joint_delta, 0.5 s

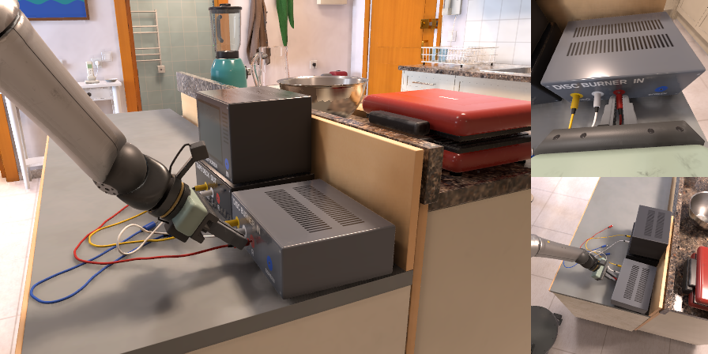R joints 50 38 0 103 -93 32 -56, 368 -565 46, -4 -76 -65, -100 5 0, 11. Torso joints 422. Base. Camera -258 -346 370, 87 -38 -31, -41 -91 -2

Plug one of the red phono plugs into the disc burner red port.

R508512497478504492485489 B500500500
